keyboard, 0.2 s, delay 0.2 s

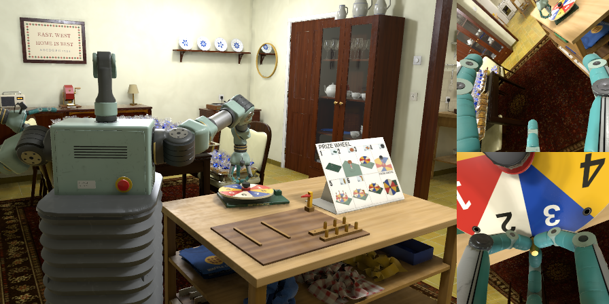R 61 520 1797, 0 100 1, -90 0 43, 7, tips 0 -10 131, 12 3 132, -8 8 131. L -719 255 1607, 82 35 46, 41 21 -89, 142, tips 0 82 147, 71 -41 147, -71 -41 147. Base. Camera 572, 0 20 98, 100 -2 0

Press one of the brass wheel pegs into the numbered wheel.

R> f2 w1 x1 thumb 0 1 -1 index -1 0 -1 middle 0 -2 -1
